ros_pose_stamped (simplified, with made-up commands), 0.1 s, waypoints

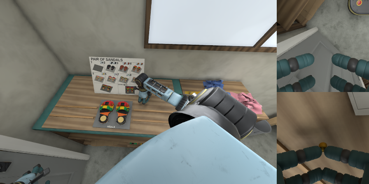R 390 -360 893, -19 -6 -98, 28 -96 0, 2, tips 18 -9 108, 19 10 107, -19 5 108, -19 -7 108. L 343 315 962, 17 0 -98, -98 0 -17, 22, tips 19 19 109, 19 -19 109, -19 -19 109, -19 19 109. Base. Head -40 53. Camera 109 -48 1565, 46 -39 -80, -64 -77 0
right_pose: {position: {x: 0.3903, y: -0.3595, z: 0.8931}, orientation: {x: 0.985, y: 0.142, z: -0.098, w: 0.015}}
right_gripper: {position: 0.0022}
right_thumb: {thumb_x: 0.0184, thumb_y: -0.0088, thumb_z: 0.1078}
right_index: {index_x: 0.0186, index_y: 0.0096, index_z: 0.1075}
right_middle: {middle_x: -0.0186, middle_y: 0.0049, middle_z: 0.1082}
right_ring: {ring_x: -0.0186, ring_y: -0.0067, ring_z: 0.1080}
left_pose: {position: {x: 0.3427, y: 0.3147, z: 0.9617}, orientation: {x: -0.703, y: 0.706, z: -0.061, w: 0.063}}
left_gripper: {position: 0.0215}
left_thumb: {thumb_x: 0.0186, thumb_y: 0.0189, thumb_z: 0.1091}
left_index: {index_x: 0.0186, index_y: -0.0188, index_z: 0.1089}
left_middle: {middle_x: -0.0186, middle_y: -0.0185, middle_z: 0.1086}
left_ring: {ring_x: -0.0186, ring_y: 0.0186, ring_z: 0.1086}
base: {forward: 0.0000, left: 0.0000, turn_left: 0.000}
head: {pan: -0.697, tilt: 0.926}

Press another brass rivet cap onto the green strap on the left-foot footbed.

right_pose: {position: {x: 0.4030, y: -0.3296, z: 0.9206}, orientation: {x: 0.985, y: 0.138, z: -0.100, w: 0.014}}
right_gripper: {position: 0.0000}
right_thumb: {thumb_x: 0.0183, thumb_y: -0.0064, thumb_z: 0.1062}
right_index: {index_x: 0.0186, index_y: 0.0051, index_z: 0.1050}
right_middle: {middle_x: -0.0186, middle_y: -0.0006, middle_z: 0.1047}
right_ring: {ring_x: -0.0186, ring_y: -0.0014, ring_z: 0.1045}
left_pose: {position: {x: 0.3430, y: 0.3147, z: 0.9616}, orientation: {x: -0.703, y: 0.706, z: -0.061, w: 0.063}}
left_gripper: {position: 0.0213}
left_thumb: {thumb_x: 0.0186, thumb_y: 0.0189, thumb_z: 0.1090}
left_index: {index_x: 0.0186, index_y: -0.0194, index_z: 0.1087}
left_middle: {middle_x: -0.0186, middle_y: -0.0182, middle_z: 0.1085}
left_ring: {ring_x: -0.0186, ring_y: 0.0182, ring_z: 0.1085}
head: {pan: -0.695, tilt: 0.926}
